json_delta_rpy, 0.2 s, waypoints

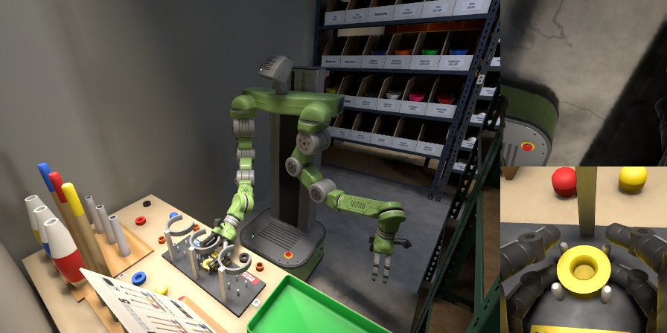R 662 101 644, 89 8 -45, 8 -100 -1, 35, tips 18 -25 146, 18 25 147, -18 27 147, -18 -27 147. L 186 561 513, 0 0 -100, 94 33 0, 126, tips 18 74 147, 18 -74 147, -18 -74 147, -18 74 147. Base. Camera 1043 641 1341, -68 -57 -45, -63 78 -5

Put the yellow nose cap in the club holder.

{"right": {"position": {"x": -0.6, "y": -1.1, "z": -18.5}, "rotation": {"roll": -0.4, "pitch": 0.9, "yaw": 0.0}, "grip": 0.28, "thumb": {"thumb_x": 0.0, "thumb_y": -0.1, "thumb_z": 0.1}, "index": {"index_x": 0.0, "index_y": 0.3, "index_z": 0.1}, "middle": {"middle_x": 0.0, "middle_y": -30.0, "middle_z": -11.0}, "ring": {"ring_x": 0.0, "ring_y": 30.0, "ring_z": -11.1}}, "left": {"position": {"x": 0.6, "y": 0.1, "z": -0.3}, "rotation": {"roll": 0.0, "pitch": 0.1, "yaw": 0.0}}, "base": {"forward": 0.2, "left": 0.0, "turn_left": 0.0}}
